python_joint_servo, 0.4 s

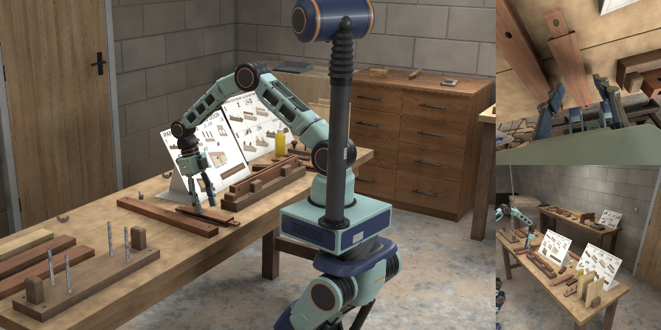R joints -9 50 3 83 -3 66 2, 513 88 54, -30 -6 -95, 19 -98 1, 70. Torso joints 349. Base. Camera -1066 1496 905, 66 -68 -32, -72 -70 0
arm.servo_j([-0.150, 0.869, 0.054, 1.443, -0.050, 1.147, 0.033])
arm.gripper.move(0.070)
torso.move(0.349)
base.move(0.000, 0.000, 0.000)

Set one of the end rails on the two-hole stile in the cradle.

arm.servo_j([-0.151, 0.916, 0.052, 1.439, -0.052, 1.108, 0.034])
